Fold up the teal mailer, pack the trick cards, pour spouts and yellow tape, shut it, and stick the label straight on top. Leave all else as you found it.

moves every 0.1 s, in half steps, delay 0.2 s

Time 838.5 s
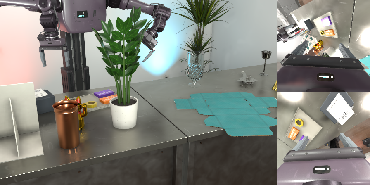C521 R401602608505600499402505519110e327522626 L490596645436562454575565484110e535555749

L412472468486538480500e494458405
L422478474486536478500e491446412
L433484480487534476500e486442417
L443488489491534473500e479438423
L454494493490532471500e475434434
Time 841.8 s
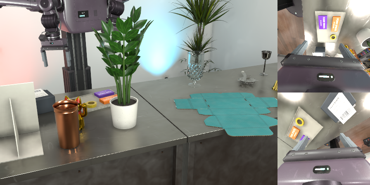C521 R405602610505600499402505519110e332522629 L462589630474595485550500414110e521508705

B509540495
B510545495
R500500502 B511551494
B512555493
B513558493
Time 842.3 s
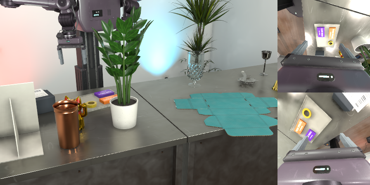C521 R425602620505600499402506521110e352522640 L483589639473595485549500413110e542508712

B514562493
B515565493
B515567492
B516568492
B516569492
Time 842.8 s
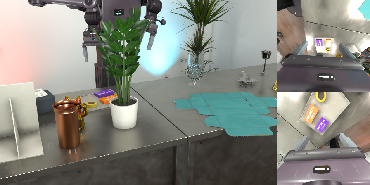C521 R455602633505600499403505524110e383522655 L513589650473595486546500411110e575508721

B516568492
B515568491
B515566492
B515564492
B514562493
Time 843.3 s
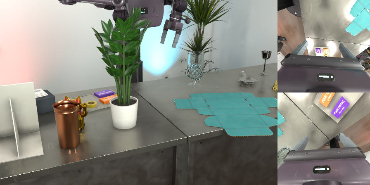C521 R488602646505600498404505527110e416523671 L547589662472595487543500410110e610508731

B513558493
B512554494
B511550494
B510544495
B509538495
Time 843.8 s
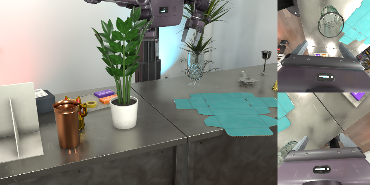C521 R516602656505600498405505529110e444523683 L575589671472595487541500409110e640508738

B507533496
B506527497
B505520498
B503514498
B501507499
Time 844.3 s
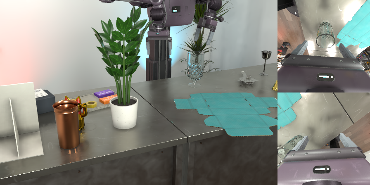C521 R531602662505600498405505531110e460523689 L590589675471595488540500408110e656508741

hold
hold
hold
hold
hold
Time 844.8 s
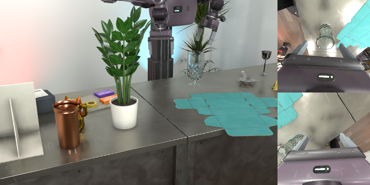C521 R532602662505600498405506531110e461523690 L591589675472595488539500408110e658508741

hold
hold
hold
hold
L498500502
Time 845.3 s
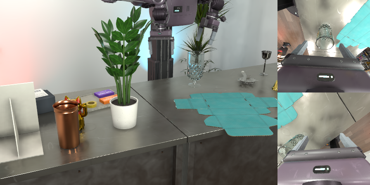C521 R533602662505600498405505531110e461522690 L592589675472595488539500408110e658508742

L493508497
L486520492
L477532486500502500500
L470540481
L470550481498502500500
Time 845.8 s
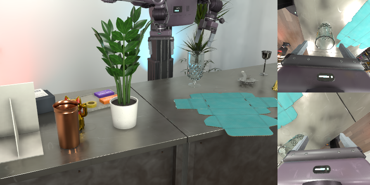C521 R532602662505600498405505531110e461522690 L588594673472595488539500408110e655510738

L473558487
L478560492
L483556495
L487546498e479522484
L492530500
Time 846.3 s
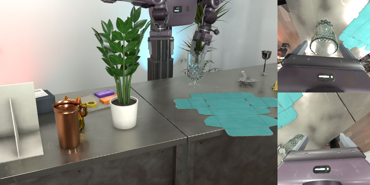C521 R532602662505600498405505531110e461522689 L581610669471595488538500407110e648520731

L496514503
L498504502
hold
L501498504500500500497
hold
hold
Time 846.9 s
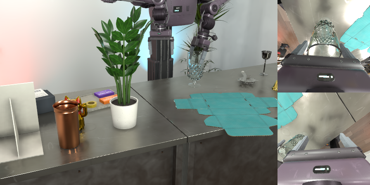C521 R532602662505600498405505531110e461522689 L579614668471595488538500407110e646521730

hold
L501498504500500500497
hold
L502498502500500500497
hold
L501498504500500500497
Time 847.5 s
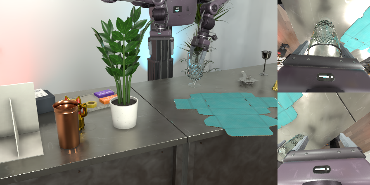C521 R532602662505600498405505531110e461522689 L579614668471595488538500407102e646521730

hold
L501498504498500500497
hold
L501498504500500500497
hold
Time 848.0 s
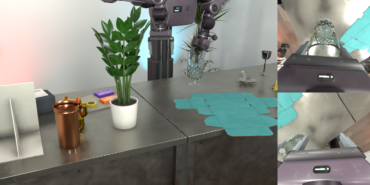C521 R532602662505600498405505531110e461522689 L580614668471595488538499407096e646521730

L501498504500500500497
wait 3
L501492504
L501486504
L500480502
L500478502
hold
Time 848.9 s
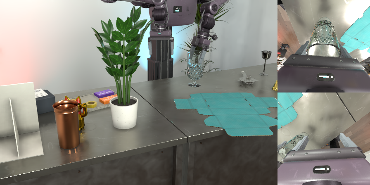C521 R532602662505600498405505531110e461522690 L580613668471595488538500407094e646520730

L501488504
hold
L503494504
hold
hold
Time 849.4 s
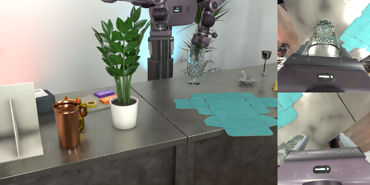C521 R532602662505600498405505531110e461522690 L579611668471595488538500407094e647520730

L506494509
L513494516
L525494524
L537496532
L546496540
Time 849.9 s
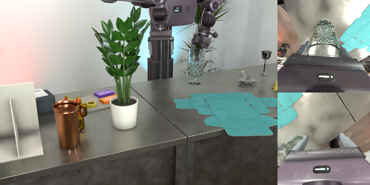C521 R532602662505600498405505531110e461522690 L581611670471595488538500407094e650519732

L554496549
L562496555e553490545
R502500502500500500480 L566496558e555486552
R513506493500498500500 L571494562e556492558
R526512485500494500500 L574496565e555496565
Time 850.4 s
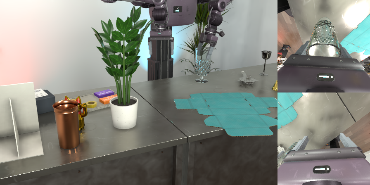C521 R533602662505600498405505531110e462523689 L596611682471595488538500408094e665517744

R536518475498492500500 L578496566e553494573
R541522470498492500500 L578498568e550496580
R545524467500490500500 L576496567e542500579
R548526466500490500500 L574496565e538504582
R552528461498490498500 L571496564e530502582
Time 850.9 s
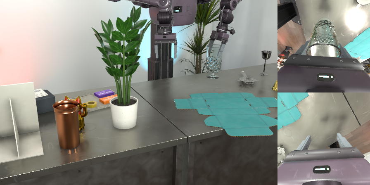C521 R541607655505600499403505525090e473519681 L616611699471595488538500407094e680517766

R553530459498488498500 L569496560e523504579
R553530459500488500500 L562496555e516508570
R555530457500488500500 L555498551e513510567
R555530457498488498500 L544496540e509512555
R553530459498488498500 L537496534e504512542
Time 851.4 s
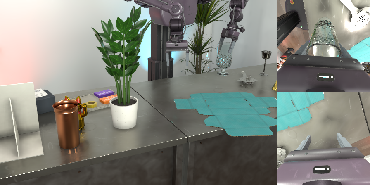C521 R556616644505600500401505514090e492519672 L635611715471595488538500407094e686519789

R549528460500490498500 L525494524e501514526
R546528463500490500500 L513496516e503514518
R540526466498490500500 L505502507
R539522468498492498500 L501510504
R531518472500492498500 L498508502
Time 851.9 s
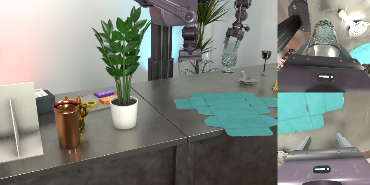C521 R571625632505600500400505503090e511524668 L643611722471595488538500407094e687522798

R524516479500494500500 L496508503500500500516
R514508489 L496504503
R504500499498498498500 L496500503
hold
R496498501
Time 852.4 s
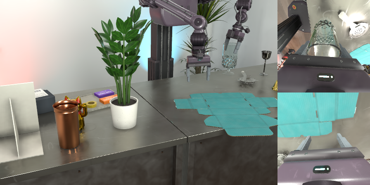C521 R578629626505600500400505498090e520527668 L643614722471595488538500407095e687523797

hold
hold
hold
hold
hold
R494496503 L496498501
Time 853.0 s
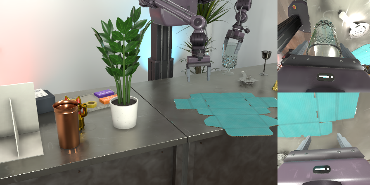C521 R578629626506600500400506497090e520527668 L643614722471595488538500407110e687523797

hold
hold
hold
L498484502
L498466502
L496444503
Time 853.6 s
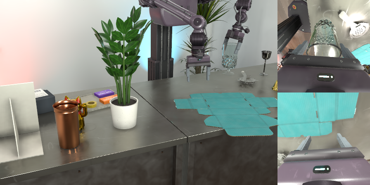C521 R578629626506600500400506497090e519527668 L643614722471595488538500407110e687523797

L496428503
L498416500
L497414496500498500500e492466500
L494432469498490500500e494468479
L492452438496480503500e496476456
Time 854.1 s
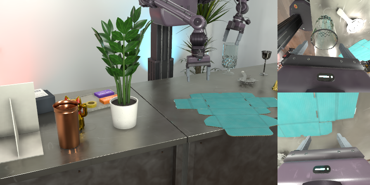C521 R578629626506600500400506497090e519527668 L643596722471595487538499408110e686517801

L490470418497474505500e495480442
L490484406495470505500e491482434
L489498400493470503500
L486510399493468503478
L486520397491468504500
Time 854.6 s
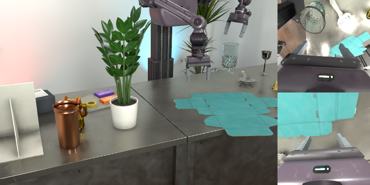C521 R578629626505600500400505497090e519527668 L641586702472593478558498418110e684512786

L486526395491466504460
L487532392491466504460e473516414
L487538392491466504460e470520416
L488548398491464504472e466530419
L490558404491464504500
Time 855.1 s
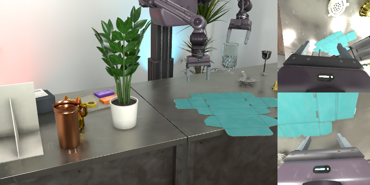C521 R578629626506600500400506497090e519527668 L638593672478591464580496440081e678516764

L493568414491466504500
L495576422491466504500
L497582431493466503500
L499584441493466503500
L500584447491468504500e452562454
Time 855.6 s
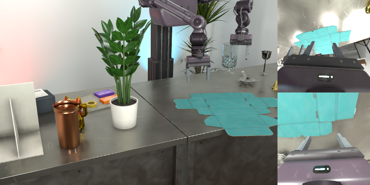C521 R578629626506600500400506497090e519527668 L636611646488587452595497470060e668529746

L499582451493470503500
L499576455493472503500
R499506504 L501572463492476502500
R499540504 L502568481496486501500
R499576504 L502562498
